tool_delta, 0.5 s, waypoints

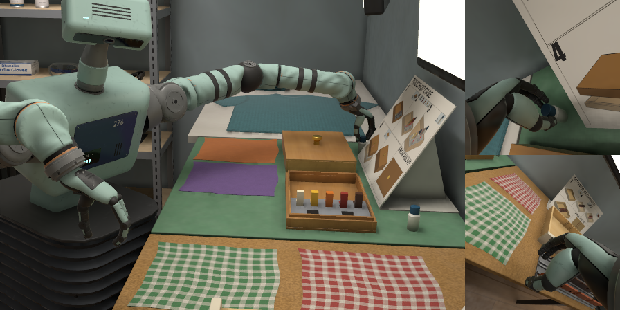R -204 410 857, 0 100 0, 94 0 -33, 44, tips 13 11 104, 20 67 105, 5 68 105. L 423 499 1776, 0 100 0, -86 0 -51, 26, tips 13 -21 105, 20 -59 105, 5 -59 105. Base. Camera 553, 0 30 95, 100 -1 0

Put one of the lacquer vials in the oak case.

R500500500500500500501t500500500i500500500m500500500 L500500500500500500476t500495500i500505500m500509500 B500500500
